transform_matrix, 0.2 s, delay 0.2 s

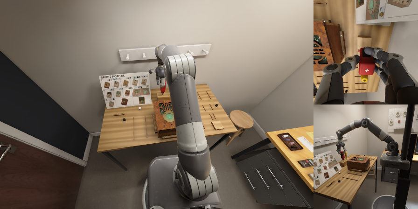R 752 38 206, 6 -3 -100, 100 5 6, 35, tips 0 -27 175, 30 5 171, 0 31 179, -30 29 178. Base. Head -5 50. Camera 17 150 822, 63 -6 -77, -9 -100 0
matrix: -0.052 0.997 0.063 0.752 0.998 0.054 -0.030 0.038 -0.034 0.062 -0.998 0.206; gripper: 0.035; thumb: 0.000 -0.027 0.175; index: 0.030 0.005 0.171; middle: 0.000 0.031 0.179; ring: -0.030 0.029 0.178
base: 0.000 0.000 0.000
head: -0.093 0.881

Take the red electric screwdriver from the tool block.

matrix: -0.050 0.989 0.141 0.737 0.998 0.053 -0.024 0.037 -0.031 0.140 -0.990 0.230; gripper: 0.020; thumb: 0.000 0.009 0.157; middle: 0.000 0.002 0.169; ring: -0.030 0.003 0.169
head: -0.094 0.881
